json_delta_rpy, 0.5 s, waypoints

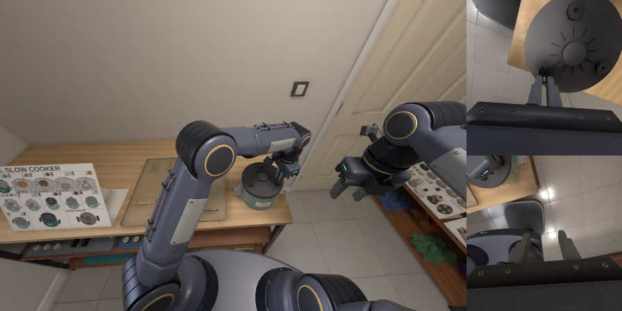R 282 -264 1222, 0 0 -100, 0 -100 0, 48. L 441 -144 1055, 0 0 -100, 89 45 0, 8. Base. Camera 51 7 1592, 67 8 -74, 11 -99 0

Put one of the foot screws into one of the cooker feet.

{"right": {"position": {"x": 0.2, "y": -0.1, "z": -0.1}, "rotation": {"roll": -0.1, "pitch": -0.1, "yaw": 0.0}}, "left": {"position": {"x": 0.2, "y": 0.5, "z": -22.7}, "rotation": {"roll": 0.0, "pitch": 0.0, "yaw": -0.1}, "grip": 0.00}, "base": {"forward": 0.2, "left": -0.6, "turn_left": 0.0}}
